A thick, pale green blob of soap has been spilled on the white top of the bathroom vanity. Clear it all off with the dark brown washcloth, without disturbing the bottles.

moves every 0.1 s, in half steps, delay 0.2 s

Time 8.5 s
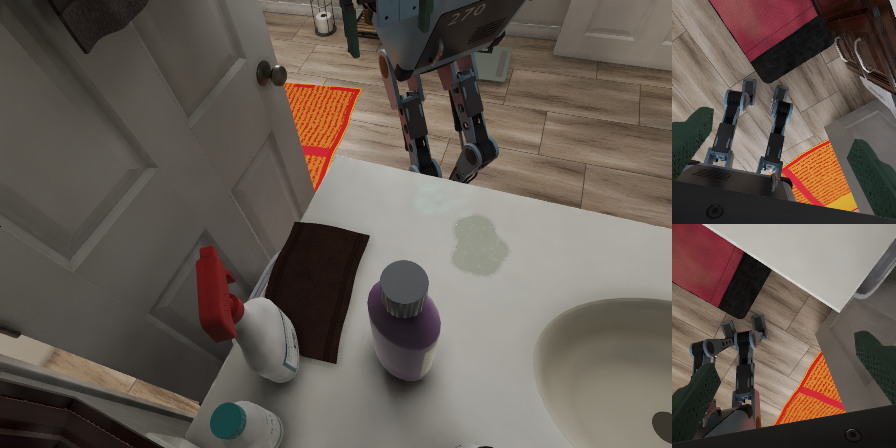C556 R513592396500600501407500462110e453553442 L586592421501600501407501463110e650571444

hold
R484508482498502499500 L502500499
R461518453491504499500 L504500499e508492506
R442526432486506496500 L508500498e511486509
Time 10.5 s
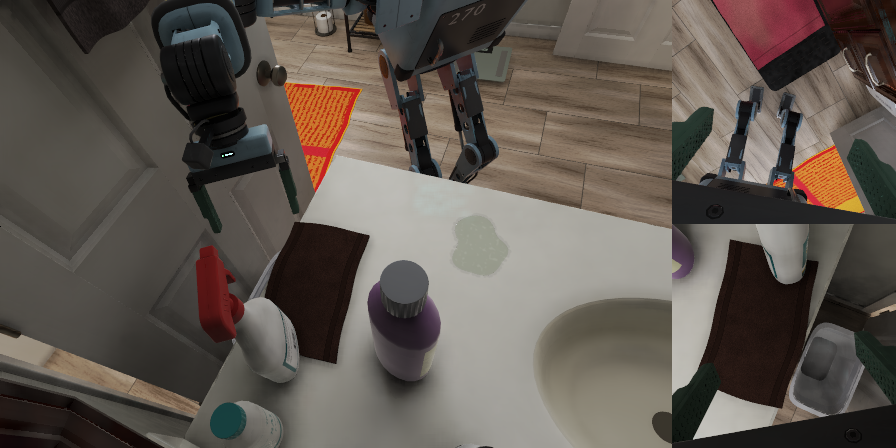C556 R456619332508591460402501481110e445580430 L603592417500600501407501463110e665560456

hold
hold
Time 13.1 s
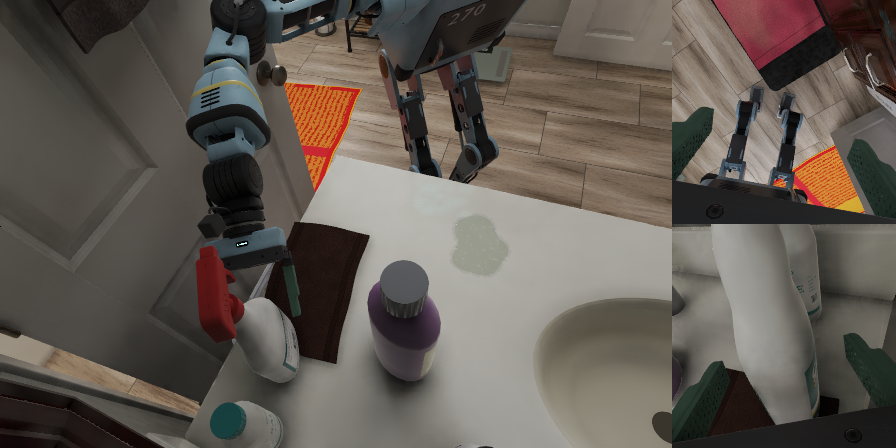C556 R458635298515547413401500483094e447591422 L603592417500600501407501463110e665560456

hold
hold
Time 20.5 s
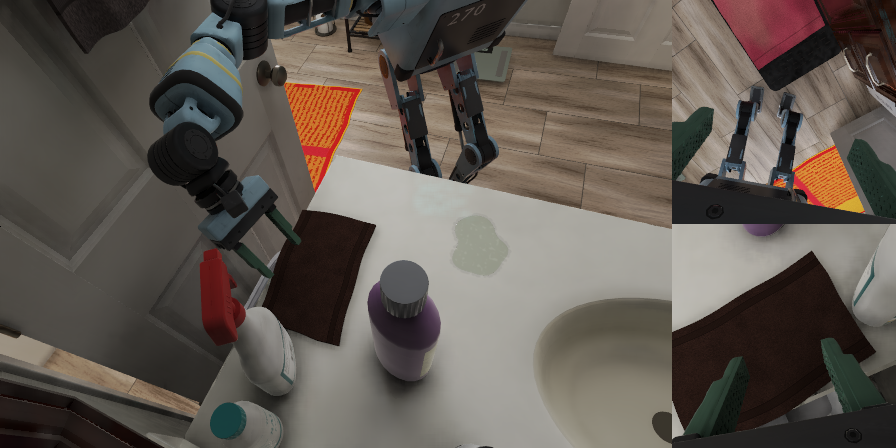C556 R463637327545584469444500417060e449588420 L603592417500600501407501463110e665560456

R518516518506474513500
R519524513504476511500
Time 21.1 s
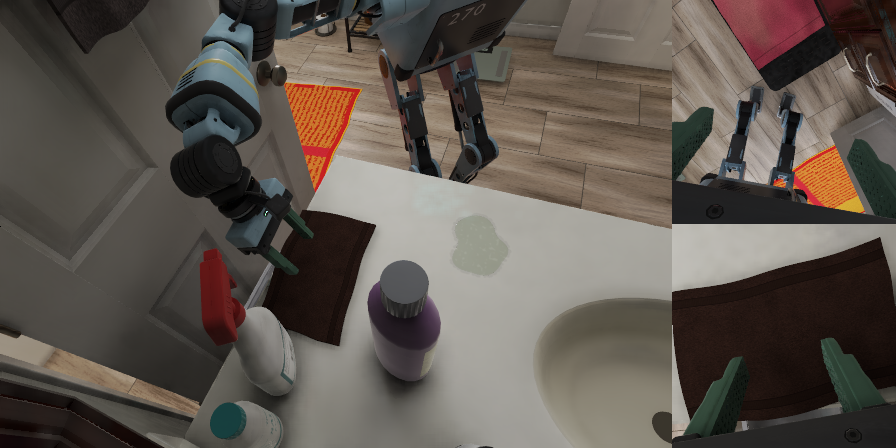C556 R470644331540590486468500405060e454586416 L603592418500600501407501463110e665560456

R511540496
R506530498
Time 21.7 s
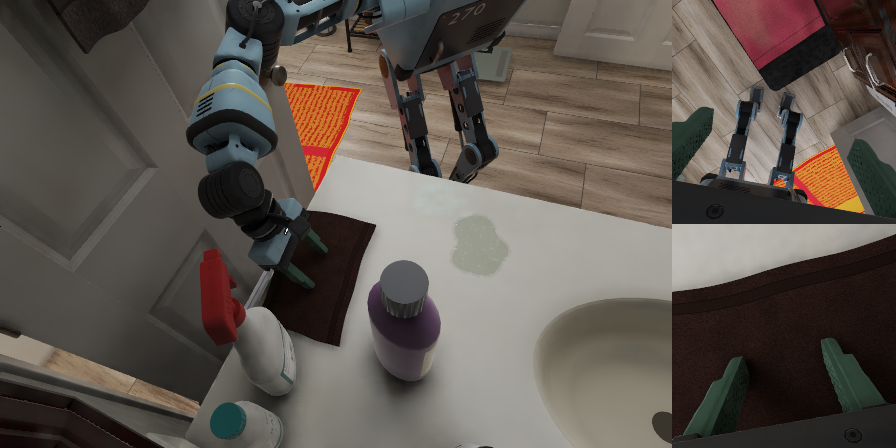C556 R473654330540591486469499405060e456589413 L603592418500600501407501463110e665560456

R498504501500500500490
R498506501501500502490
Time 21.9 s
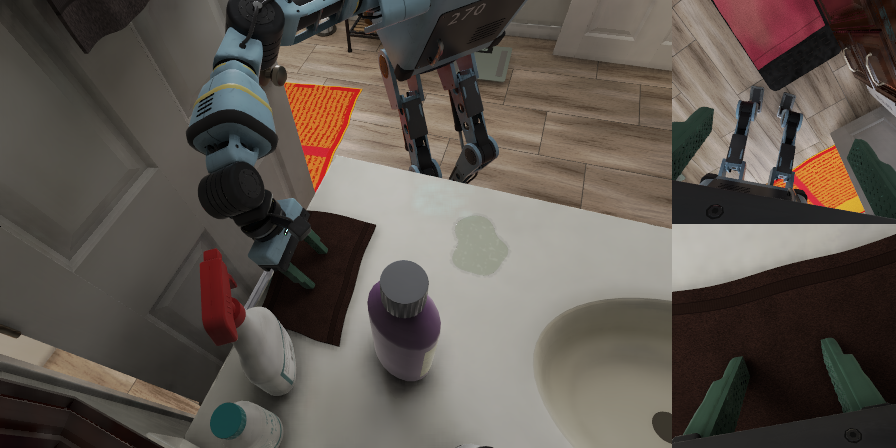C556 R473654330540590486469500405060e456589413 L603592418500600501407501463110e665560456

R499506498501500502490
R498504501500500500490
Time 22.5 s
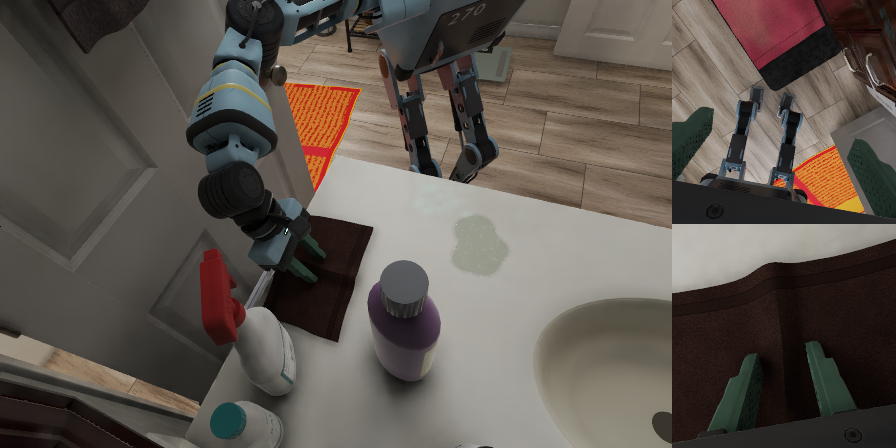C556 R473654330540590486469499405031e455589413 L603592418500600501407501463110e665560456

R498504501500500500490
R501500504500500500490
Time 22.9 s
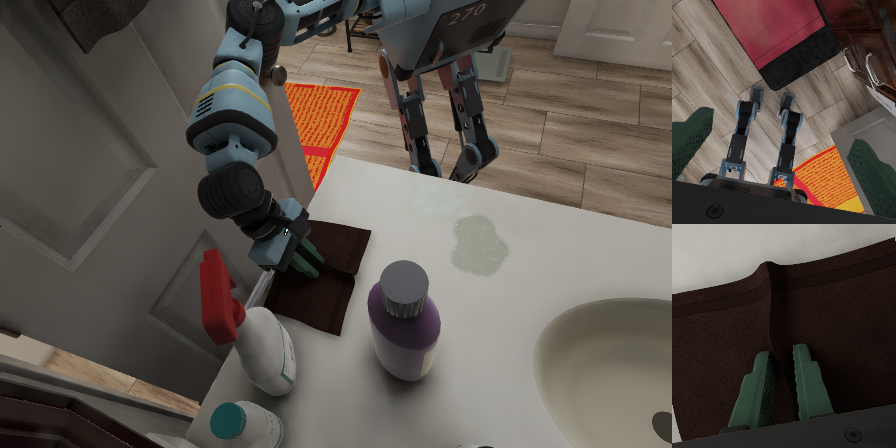C556 R473654330540590487469500405017e456589413 L603592417500600501407501463110e665560456

R529492518
R542494521501496502500
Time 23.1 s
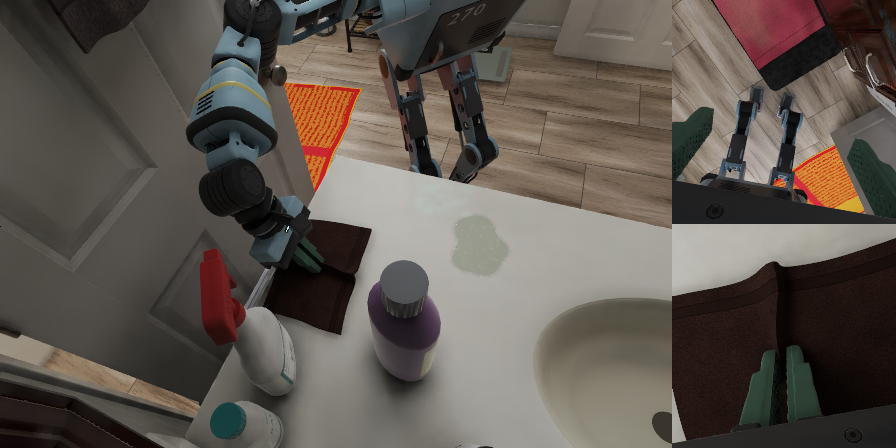C556 R474654331540591487469500405007e455589414 L603592417500600501407501463110e665560456

R553496522501494502500
R559498522500494500500
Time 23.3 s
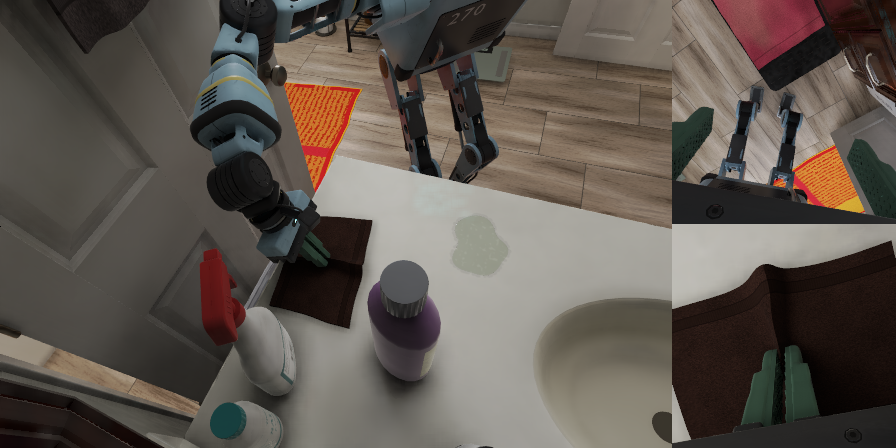C556 R477653333541590487470500405005e453588416 L603592417500600501407501463110e665560456

R558498520500494500500
R560492519500494500500e504484501
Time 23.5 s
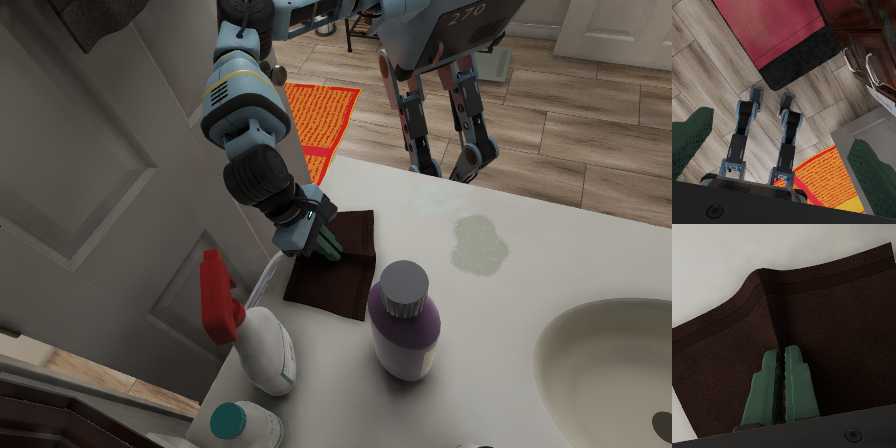C556 R484652336540591488473500404005e452587417 L603592417500600501407501463110e665560456

R558488520500494500500e506482498
R558480520
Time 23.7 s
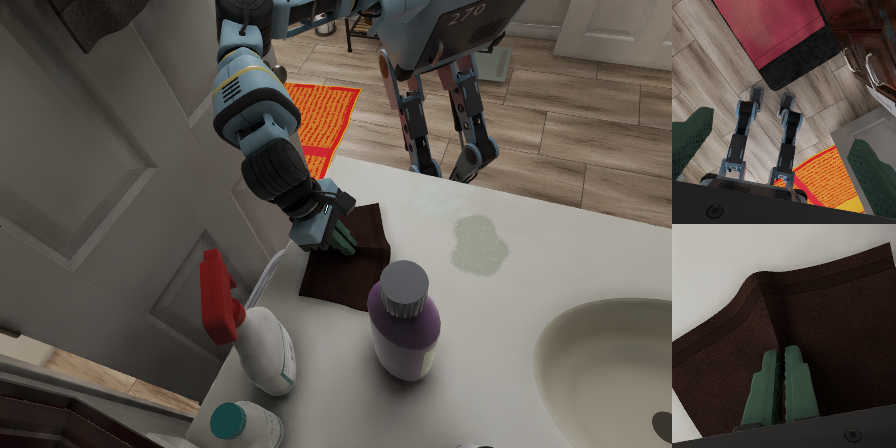C556 R491652338540591489475500403005e452587418 L603592417500600501407501463110e665560456

R556476518499496498500
R551478518500494500500
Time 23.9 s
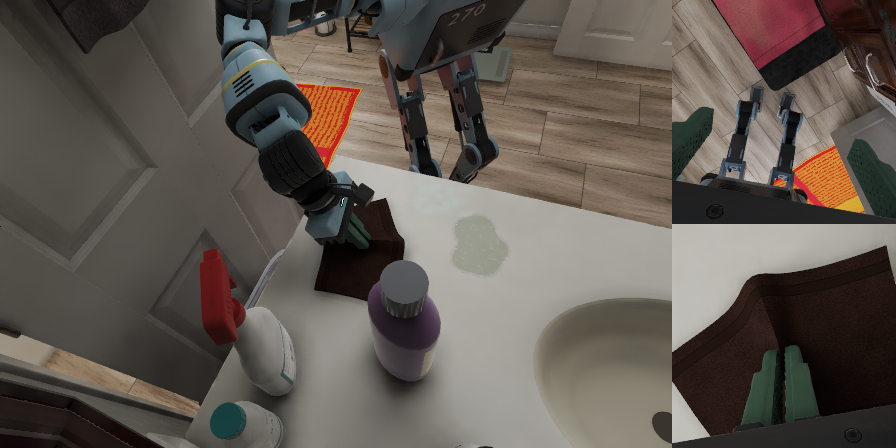C556 R497651340540591490477500403005e452585418 L603592417500600501407501463110e665560456

R546478515
R528486510
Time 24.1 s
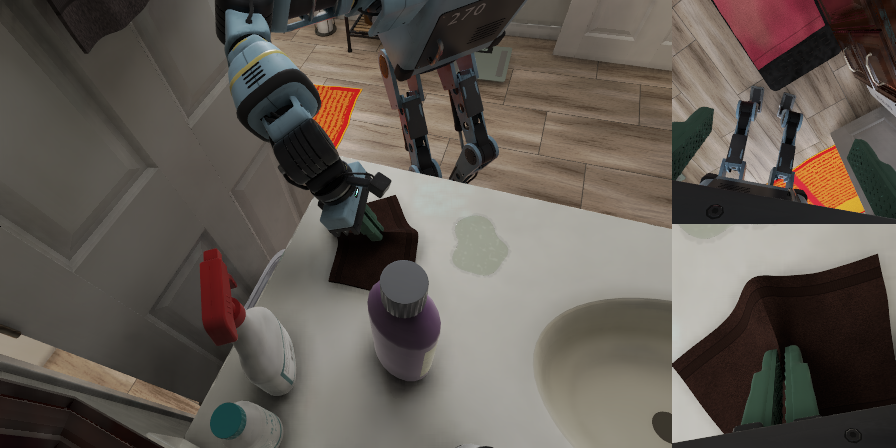C556 R503648342541591490478500402005e453583418 L603592417500600501407501463110e665560456

hold
hold
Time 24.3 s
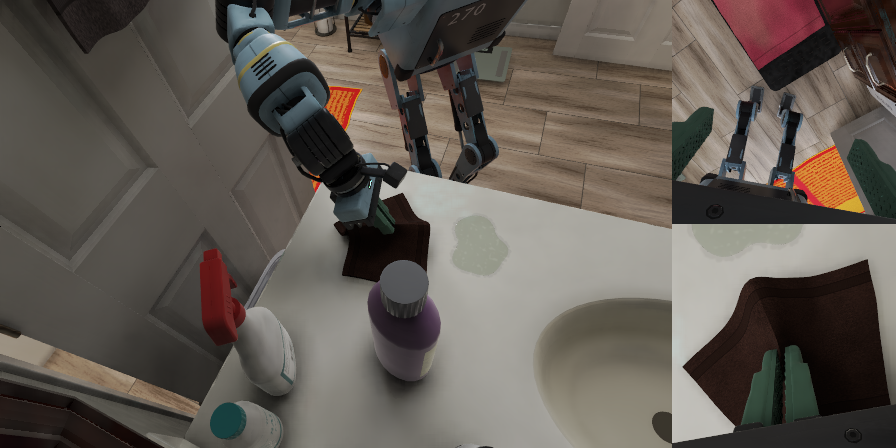C556 R508646344541591491479499402005e454581417 L603592417500600501407501463110e665560456

hold
hold
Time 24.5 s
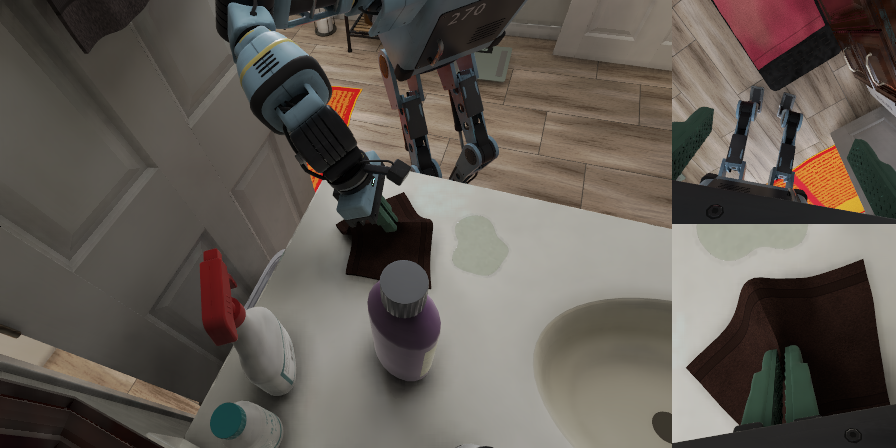C556 R508646344541591491479499402005e454581417 L603592417500600501407501463110e665560456

hold
hold
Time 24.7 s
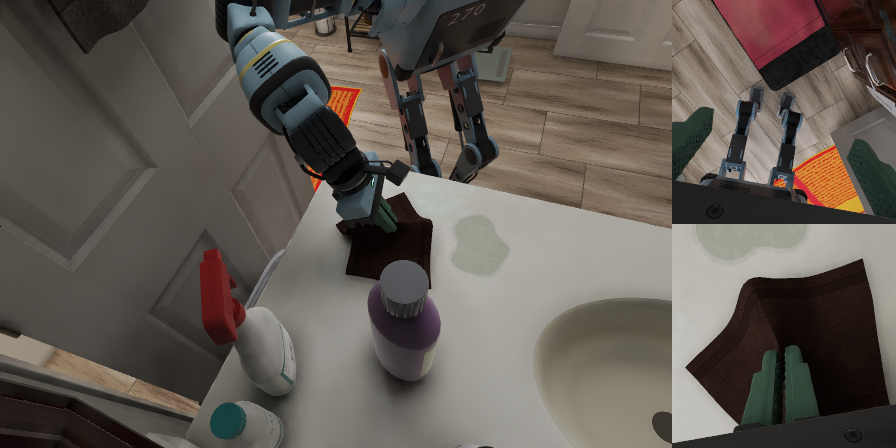C556 R508646344541591491479500402005e454581417 L603592417500600501407501463110e665560456

hold
R530500495
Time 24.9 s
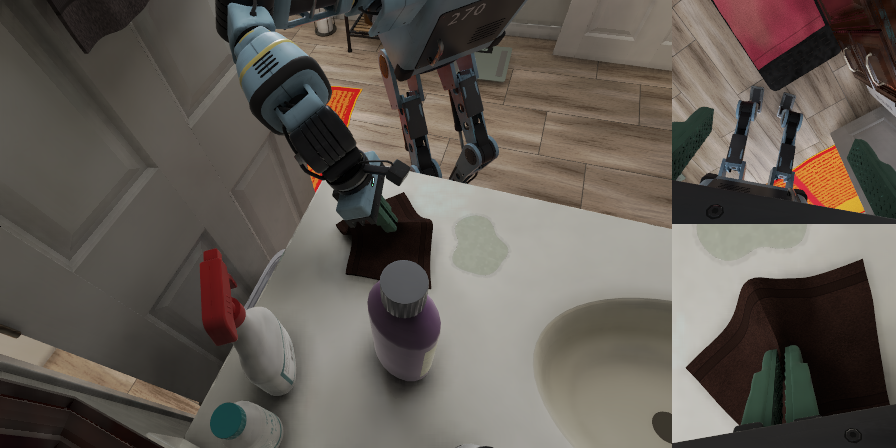C556 R508646344541591491479500402005e454581417 L603592417500600501407501463110e665560456

R559500488
R575500485500498500500
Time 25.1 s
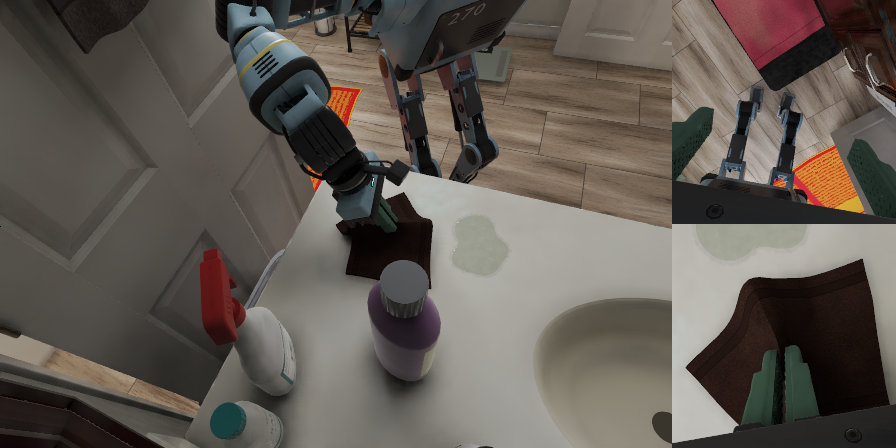C556 R509646344541591491479500402005e454581417 L603592417500600501407501463110e665560456

R579500484
R579500484
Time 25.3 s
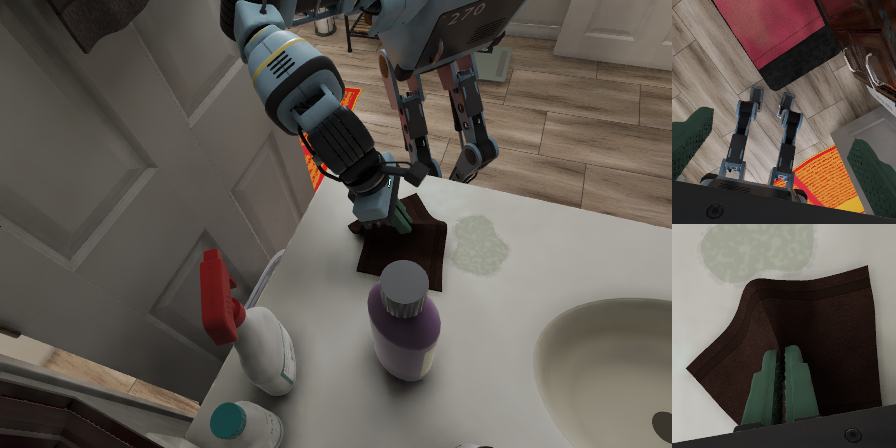C556 R516646342541591491479500402005e458579414 L603592417500600501407501463110e665560456

R579498484
R579498484
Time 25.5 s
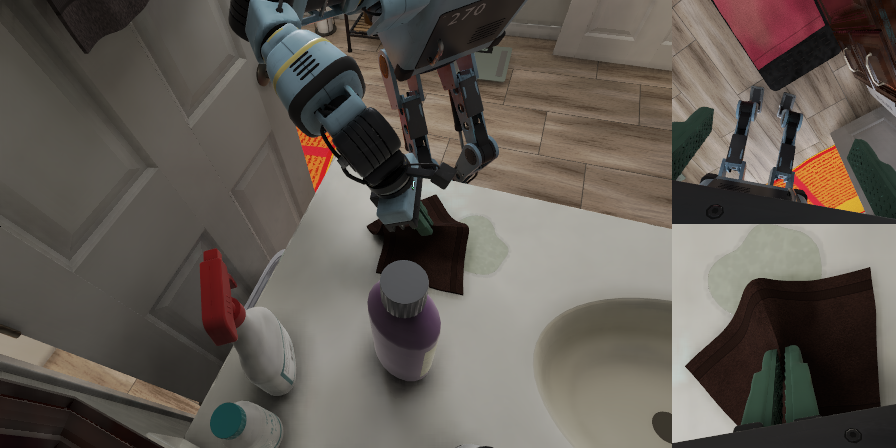C556 R525646340541591491480500402005e463576410 L603592417500600501407501463110e665560456

R579502484
R571506485
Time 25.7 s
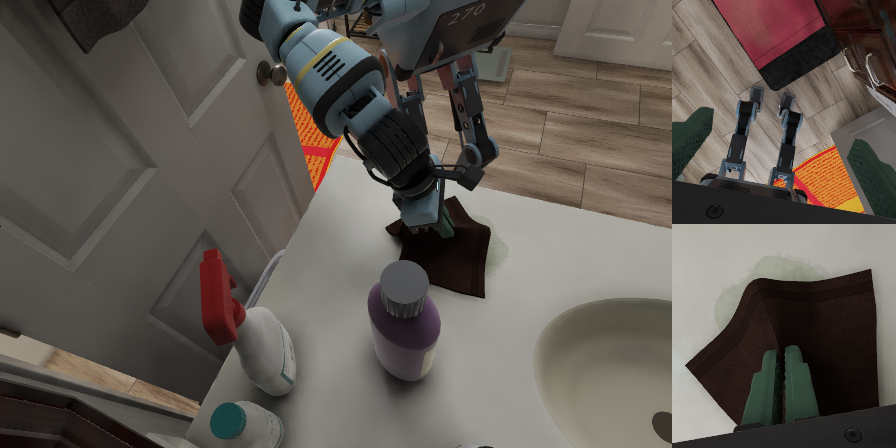C556 R534645339541591491480500402005e469575407 L603592417500600501407501463110e665560456

R562510490e542510474
R541520492
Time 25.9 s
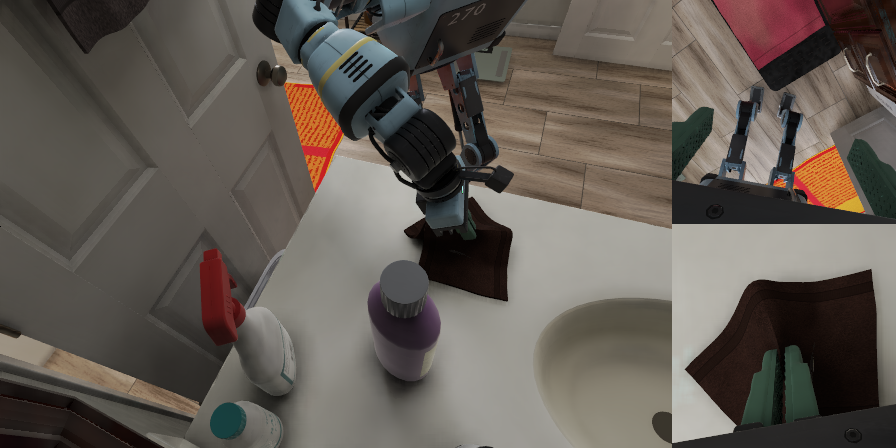C556 R540646337541591491480500402005e476574403 L603592417500600501407501463110e665560456

R522530495
R510536497499500498500
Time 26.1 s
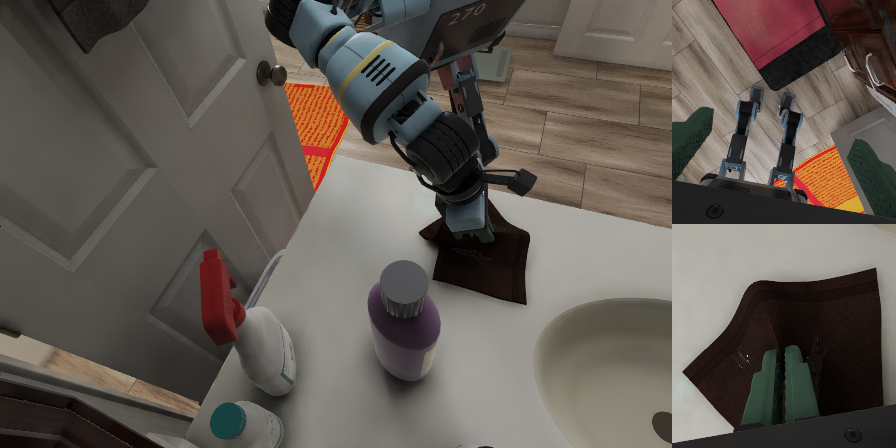C556 R548647336541591491480500402005e481575400 L603592417500600501407501463110e665560456

R502536499
R500522500
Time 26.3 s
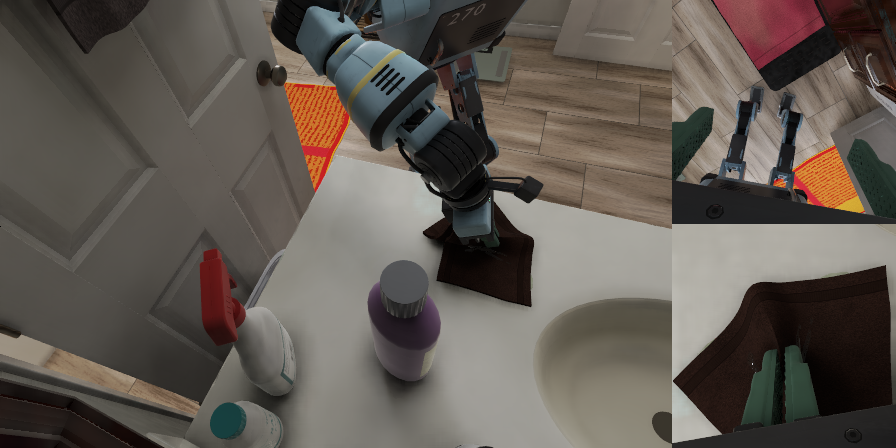C556 R550650335541591491480500402005e483576399 L603592417500600501407501463110e665560456

hold
hold
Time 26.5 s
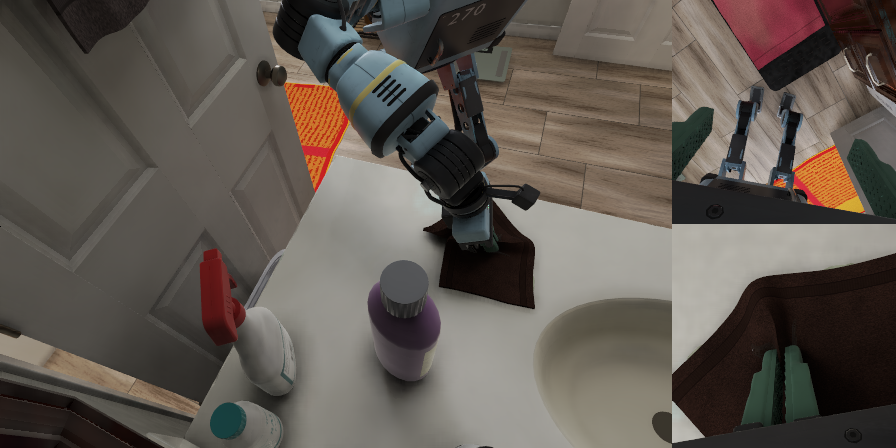C556 R550654335542591491480500402005e483578398 L603592417500600501407501463110e665560456

hold
R498506501
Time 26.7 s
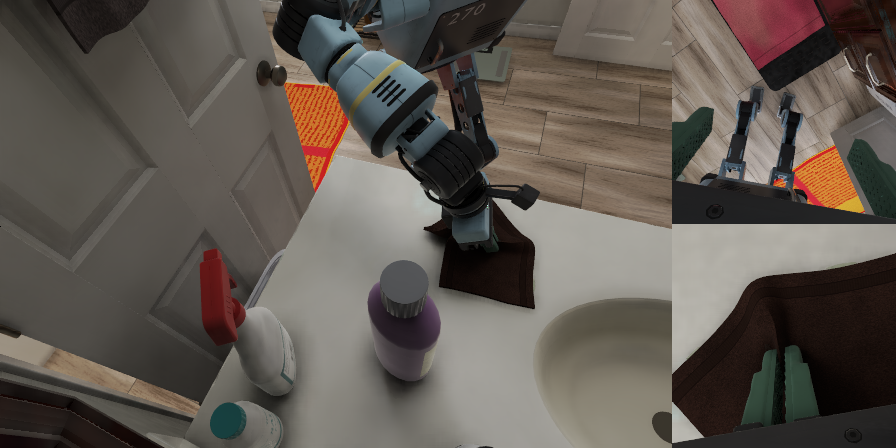C556 R550654335542590491479499402005e483579398 L603592418500600501407501463110e665560456

hold
hold
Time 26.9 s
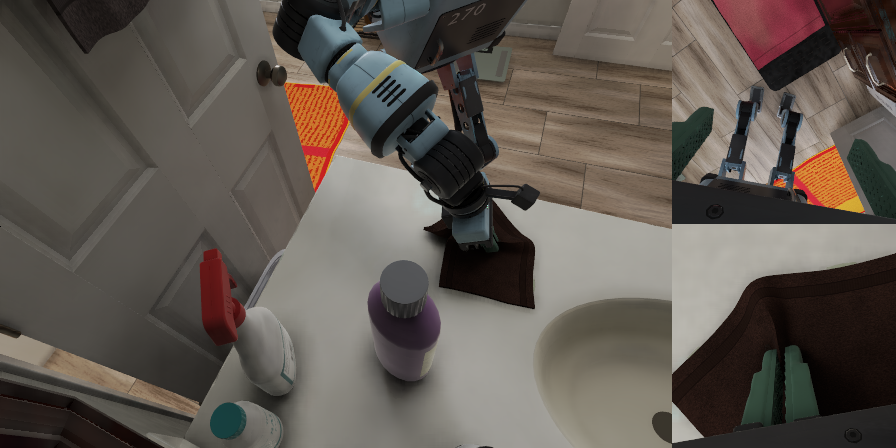C556 R550654335542590491479499402005e483578398 L603592418500600501407501463110e665560456

hold
hold
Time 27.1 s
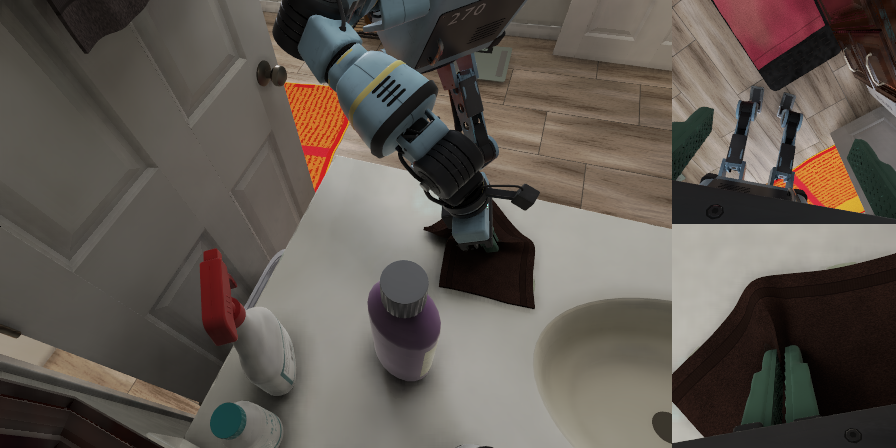C556 R550654335542590491480499402005e483579398 L603592418500600501407501463110e665560456

hold
hold
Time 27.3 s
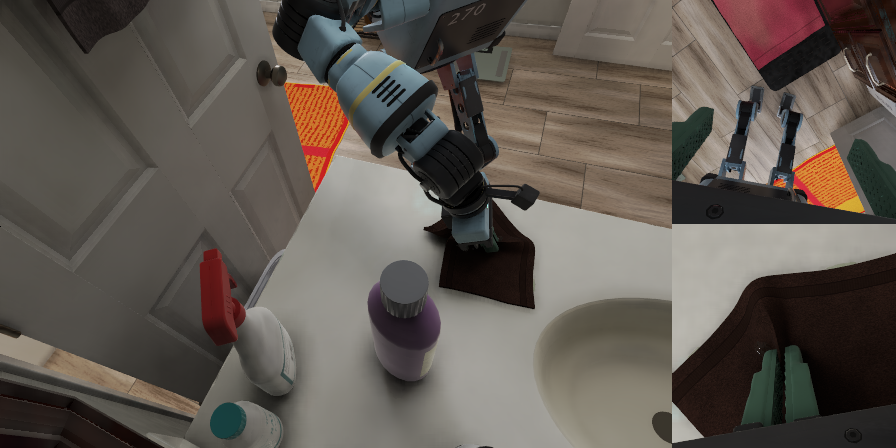C556 R550654335542590491480499402005e483579398 L603592418500600501407501463110e665560456

hold
hold
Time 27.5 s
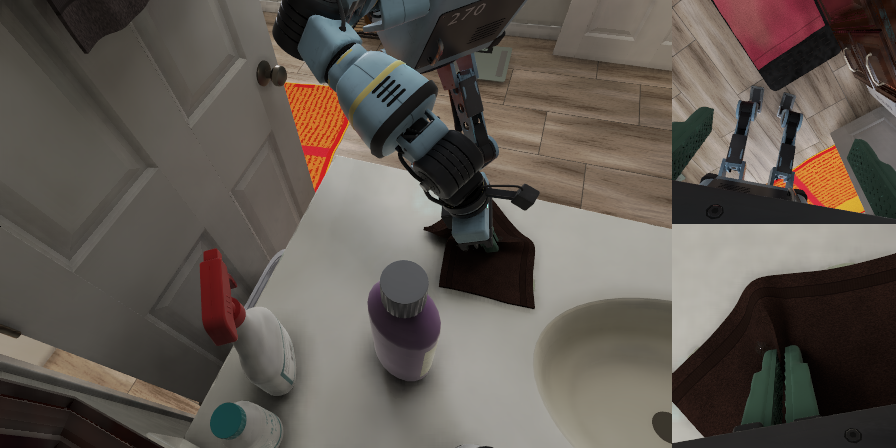C556 R550654335542590491480499402005e483579398 L603592418500600501407501463110e665560456

hold
R501504510
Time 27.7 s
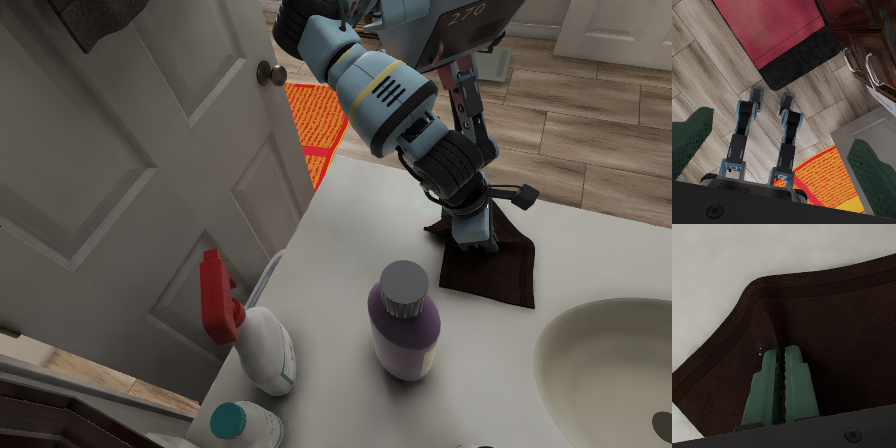C556 R550654335542590491480499402005e483579398 L603592418500600501407501463110e665560456

R502504520
R503504516
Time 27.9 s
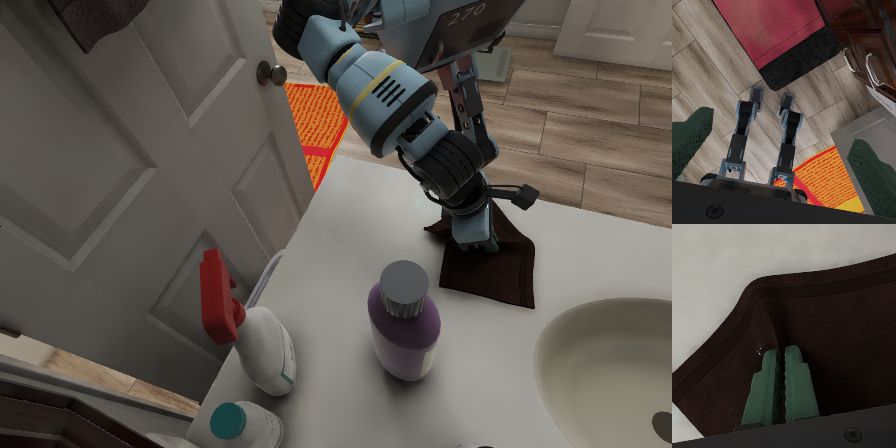C556 R550654335542590491479499402005e483579398 L603592418500600501407501463110e665560456

hold
R499504490
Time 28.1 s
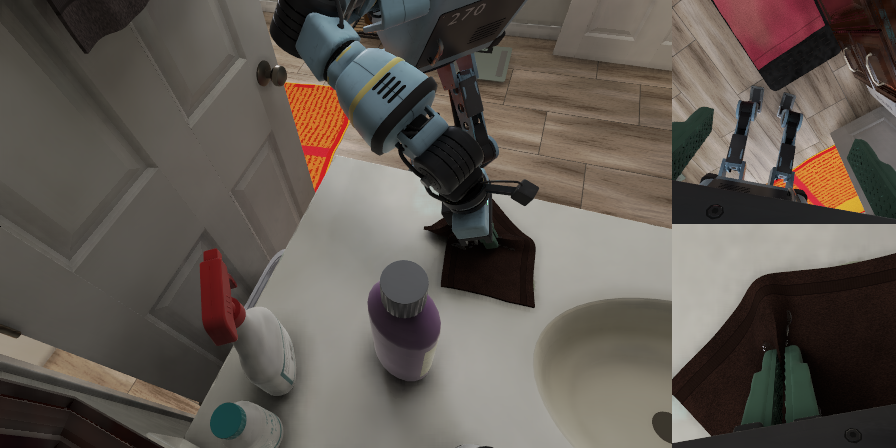C556 R550654337542590491479499402005e482578398 L603592417500600501407501463110e665560456

R498504473
R497502463
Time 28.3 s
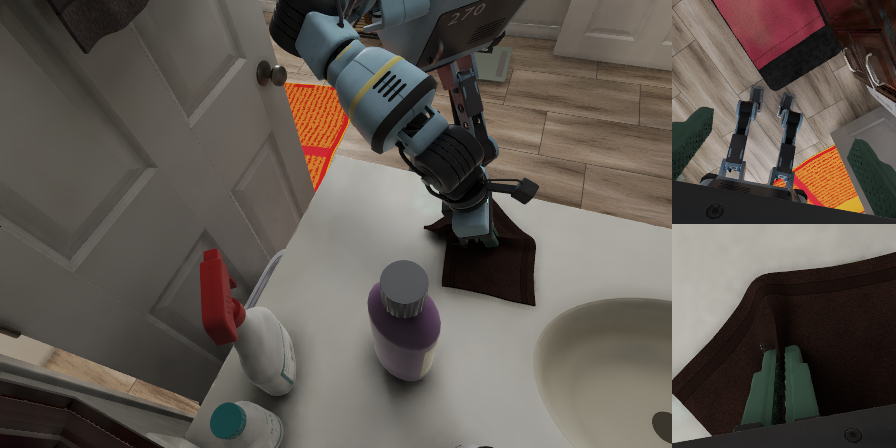C556 R550654337542590491479499402005e482578399 L603592418500600501407501463110e665560456

R498504461e518528484
R500504473e513524488
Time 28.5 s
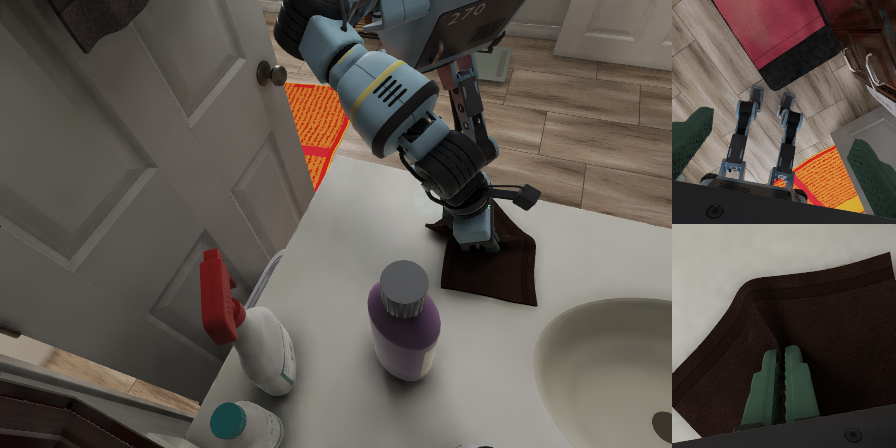C556 R550654334542591491480500402005e483579398 L603592418500600501407501463110e665560456

R503504491e508510493
R509502516
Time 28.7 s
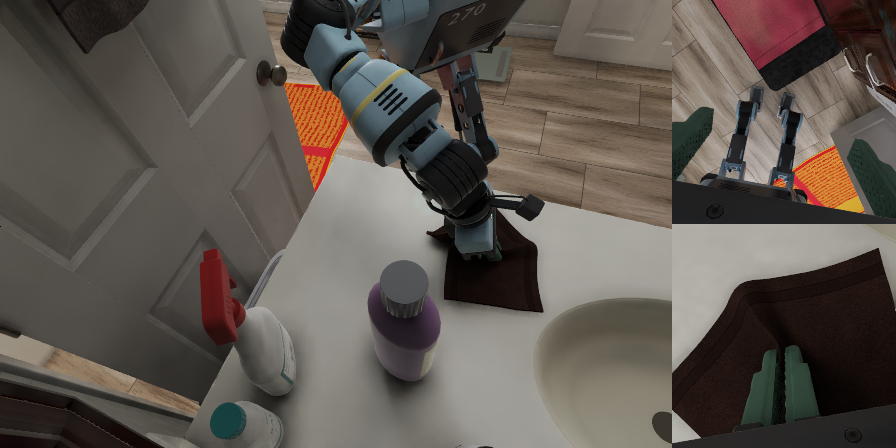C556 R550654330542591491480500402005e485581396 L603592417500600501407501463110e665560456

R515504535
R515504541
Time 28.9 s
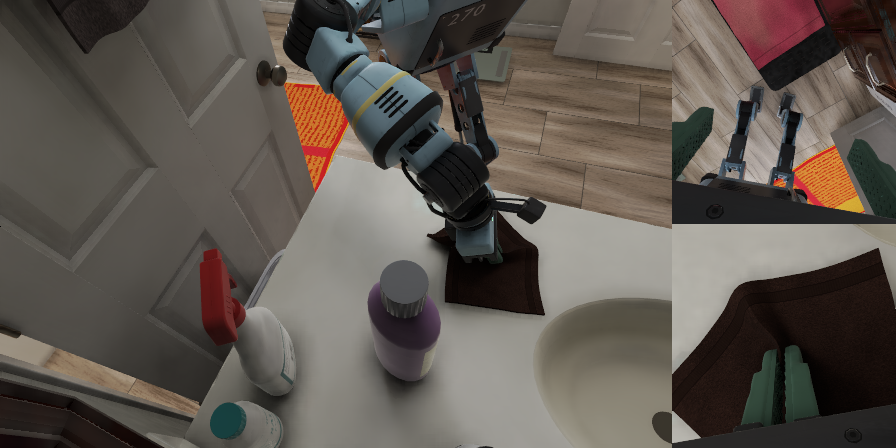C556 R551654330541591491479500402005e486582396 L603592418500600501407501463110e665560456

R514504538
R510504518
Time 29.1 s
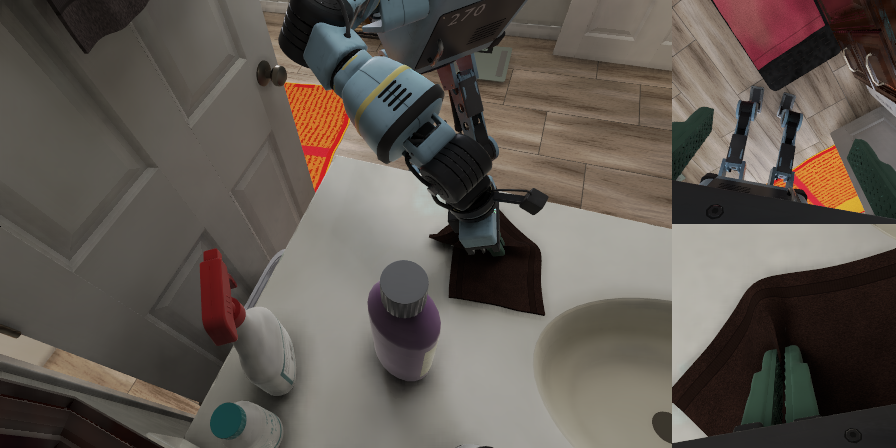C556 R552654333542590491479499402005e485581396 L603592417500600501407501463110e665560456

R505504494
R501504470
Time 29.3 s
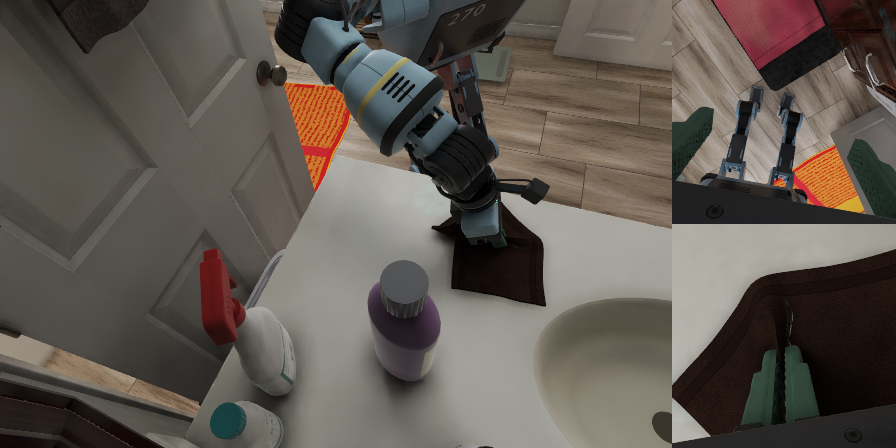C556 R554654338542590491480499402005e483579397 L603592418500600501407501463110e665560456

R499504454
R499504454
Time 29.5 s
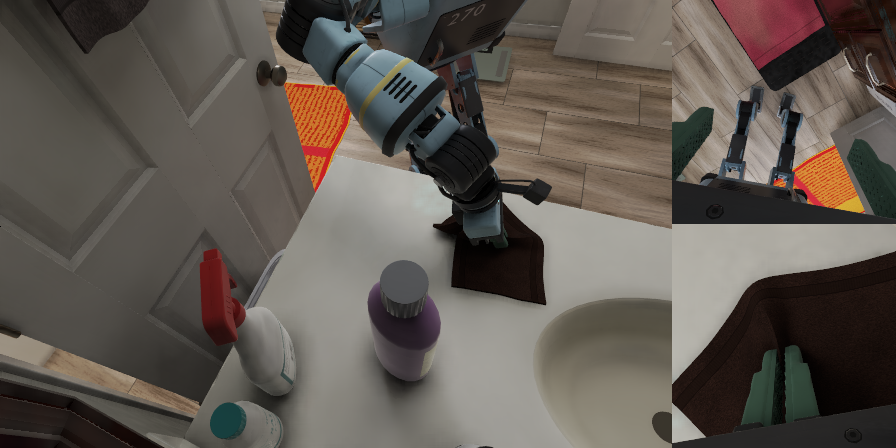C556 R554654337541591491480499402005e484579397 L603592418500600501407501463110e665560456

R500504465
R502504487500500500500e506514494
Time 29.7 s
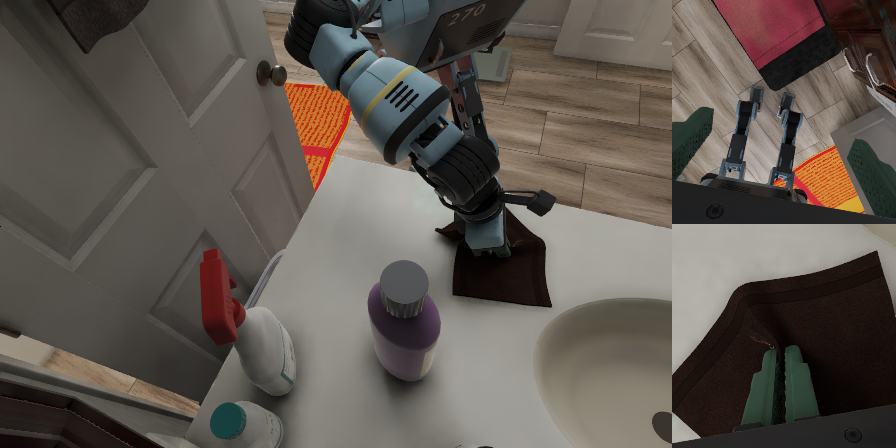C556 R554654332541591491480500402005e487581396 L603592418500600501407501463110e665560456

R507504510e492508500
R512504532e485496505
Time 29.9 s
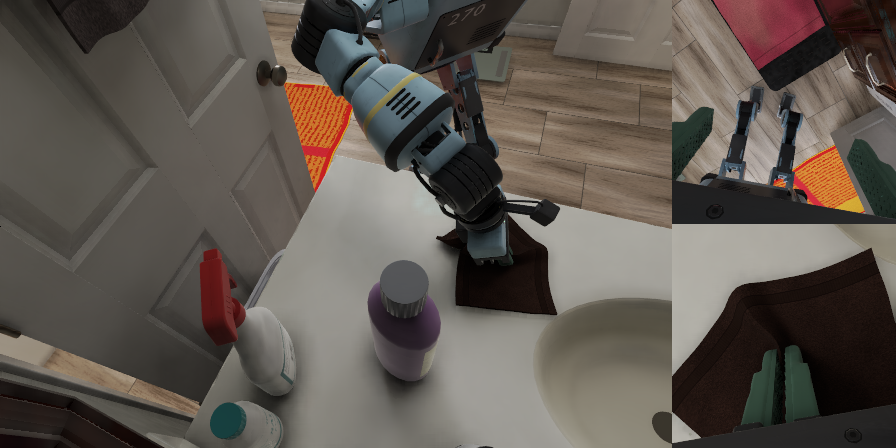C556 R554654328541591491480500402005e489583394 L603592418500600501407501463110e665560456

R516504545e480488510
R513504542
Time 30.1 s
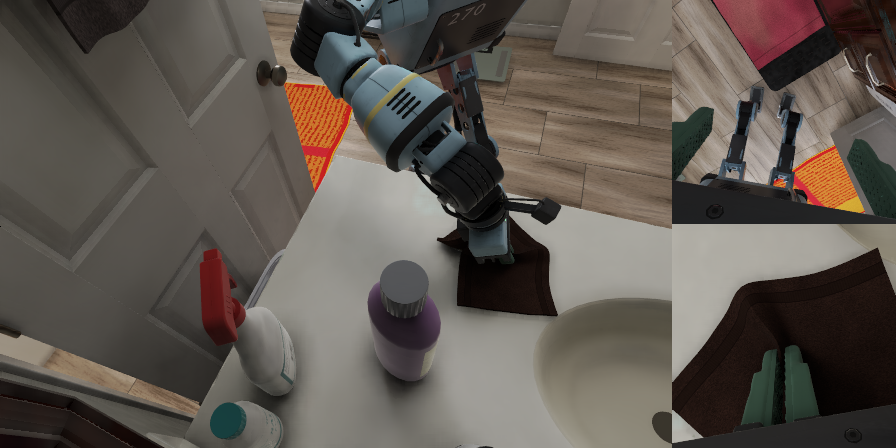C556 R555654330542590491479500402005e489584394 L603592417500600501407501463110e665560456

R507504529
R495504506
